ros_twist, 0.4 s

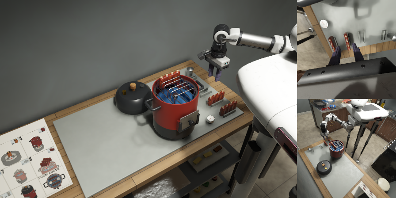R 644 -2 205, 0 0 -100, 97 25 0, 36. Base. Camera -206 546 956, 71 -18 -68, -28 -96 -3

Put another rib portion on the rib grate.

twist: {linear: {x: 0.006, y: -0.083, z: -0.184}, angular: {x: 0.00, y: 0.00, z: 0.00}}
gripper: {position: 0.036}
cmd_vel: {linear: {x: 0.000, y: 0.000}, angular: {z: 0.000}}
